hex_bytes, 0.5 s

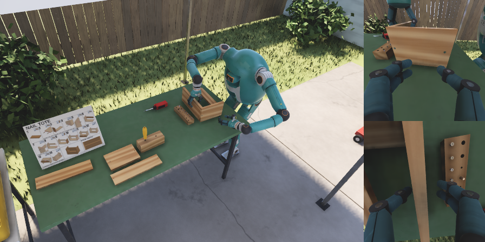R 168 1253 1552, -1 100 0, -89 -1 -46, 50, tips 0 -34 146, 12 33 147, -12 33 146. L 388 1276 1419, -57 26 78, 81 4 58, 50, tips 0 34 145, 12 -33 146, -12 -33 146. Base. Camera 1359, 3 68 73, 100 -5 0

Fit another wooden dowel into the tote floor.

800800800800800800B92800868804800794800800791802800800800800800800996800800800800800800800800800800800800
